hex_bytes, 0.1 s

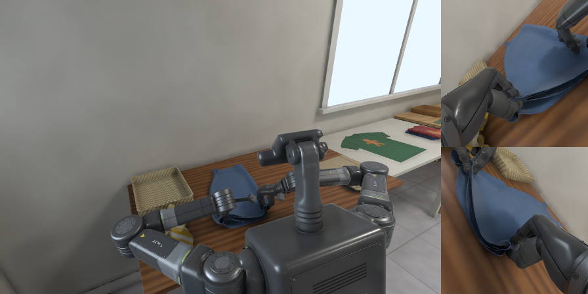R 160 684 824, -13 99 10, -81 -16 56, 0, tips 15 28 123, 21 43 123, 4 44 124, -12 47 122, -28 88 110. L -14 644 740, -2 98 17, 13 18 -98, 0, tips 17 -32 123, 21 -44 123, 5 -43 123, -13 -47 122, -28 -49 109. Base. Camera 701, -2 41 91, 100 5 0

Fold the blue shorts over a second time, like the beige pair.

7FF8037ED800800800FFF800800800800800800800800800800800800800800800800800800800800800FFF800800800800800800800800800800800800800800800800800800
